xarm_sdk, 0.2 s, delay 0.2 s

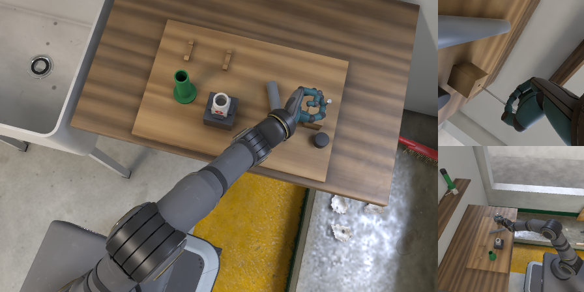R 610 -301 130, 35 -89 -29, 93 37 0, 0, tips 15 32 91, 17 43 92, 5 38 53. Base. Camera 259 -181 961, 22 8 -97, 35 -94 0
arm.set_servo_cartesian([610.2, -300.7, 129.8, 179.5, 73.1, 111.2])
arm.set_gripper_position(0)
arm.move_thumb(15.0, 31.7, 90.7)
arm.move_index(16.7, 43.3, 92.2)
arm.move_middle(5.4, 37.6, 53.3)
base.move(0.0, 0.0, 0.0)

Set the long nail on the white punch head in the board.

arm.set_servo_cartesian([598.3, -290.4, 146.7, 152.6, 65.9, 81.0])
arm.move_thumb(15.7, 37.3, 88.1)
arm.move_index(17.2, 37.7, 88.9)
arm.move_middle(5.4, 37.7, 53.1)
